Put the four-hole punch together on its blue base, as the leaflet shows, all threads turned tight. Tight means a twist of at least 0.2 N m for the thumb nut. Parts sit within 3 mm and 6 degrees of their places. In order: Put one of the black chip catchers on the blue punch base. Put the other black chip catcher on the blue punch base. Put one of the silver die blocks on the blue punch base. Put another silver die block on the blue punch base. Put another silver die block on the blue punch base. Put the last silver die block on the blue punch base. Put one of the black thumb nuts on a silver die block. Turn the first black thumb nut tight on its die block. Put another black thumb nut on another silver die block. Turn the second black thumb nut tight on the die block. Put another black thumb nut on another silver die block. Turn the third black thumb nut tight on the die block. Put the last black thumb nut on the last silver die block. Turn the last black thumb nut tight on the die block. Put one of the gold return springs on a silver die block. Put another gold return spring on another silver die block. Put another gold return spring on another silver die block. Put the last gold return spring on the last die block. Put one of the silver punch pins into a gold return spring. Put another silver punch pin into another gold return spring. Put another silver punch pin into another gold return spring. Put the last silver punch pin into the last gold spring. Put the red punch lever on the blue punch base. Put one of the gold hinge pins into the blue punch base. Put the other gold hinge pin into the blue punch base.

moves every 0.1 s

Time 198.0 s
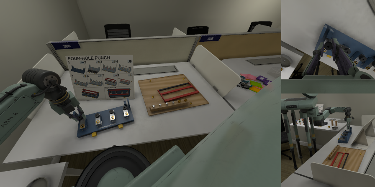C548 R416612307500600499572501569022e399565219 E468548

hold
hold
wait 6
R501500501
hold
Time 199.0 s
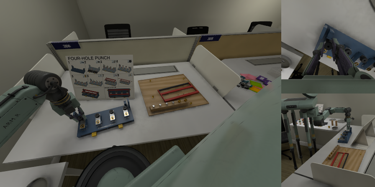C548 R416613307500600499572501569022e399566219 E468548

hold
hold
R501503500501500500500
R501506501
R500506501
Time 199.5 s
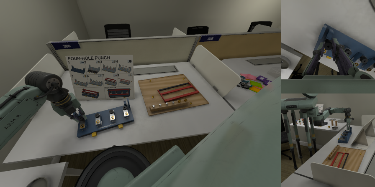C548 R416614307500600500572500569022e399567219 E468548

R500505501500501500500
R500505500
R500506500
hold
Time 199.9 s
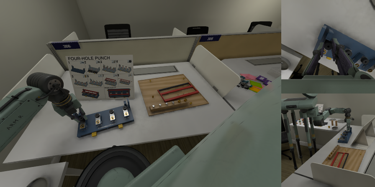C548 R416615307499600500573500569022e399568219 E468548

R500507500
hold
hold
R500500500
R500494500e501493501
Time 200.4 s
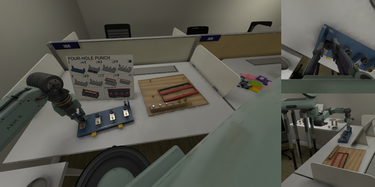C548 R416614307500600500573500569022e399568219 E468548

R500493500
hold
hold
hold
hold
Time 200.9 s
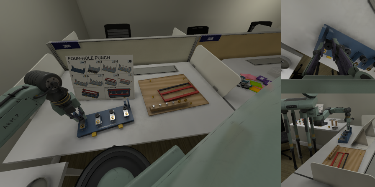C548 R416613307500600500573500569022e399566219 E468548

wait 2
R499502500
R499505499
R499506499
R500505500
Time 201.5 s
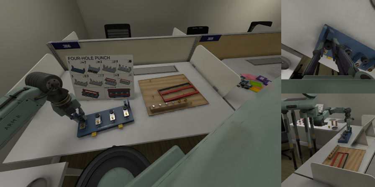C548 R415614307500600500573500569022e399567219 E468548

R500505500
R500505500
hold
hold
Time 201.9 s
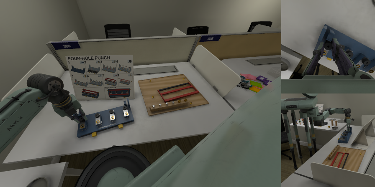C548 R415616307500600500573500569022e399568219 E468548

R500501500500512500500
R500501500500525500500e499506499
R500501500500532500500
R500501500500532500532
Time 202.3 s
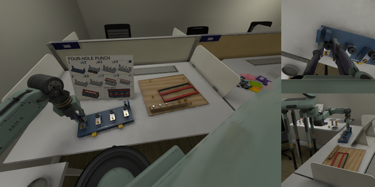C548 R415616307500600500589500546022e399570219 E468548

R500501500500521500500e500502501
hold
hold
hold
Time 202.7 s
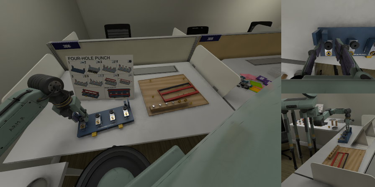C548 R415616307500600500596500529045e399570219 E468548

hold
hold
hold
R492500499
R486501495500499500500
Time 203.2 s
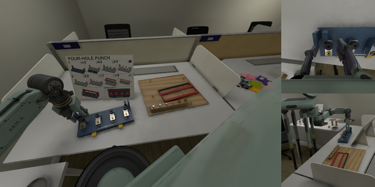C548 R414616307500600500596500529054e399570219 E468548

R491501485
R502500478
R506499484
R505500498
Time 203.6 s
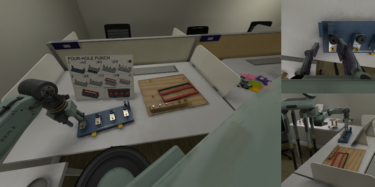C548 R413616301500600501596500530054e401572212 E468548

R497500521e494494522
R490501536e490494534
R488500530
R492500510
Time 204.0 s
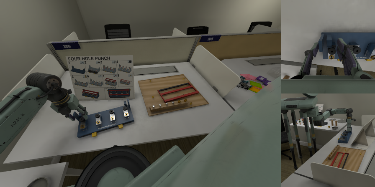C549 R411617311500600500595500530054e398571222 E468548

R502501479
R511499460e511504460
R512499467e510500468
R507499492e502499493
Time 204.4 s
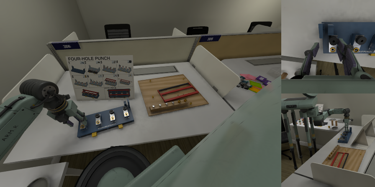C548 R413617301499600501595500530054e401572212 E468548

R497500521e493498522
R490500536e490495536
R488501528
R491499509
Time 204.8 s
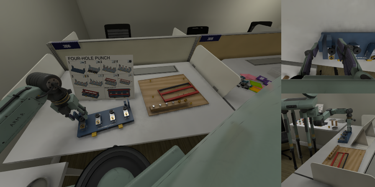C549 R411616311500600500595500530054e398570222 E468548

R502499479
R511500460
R512500468e509501469
R507500492
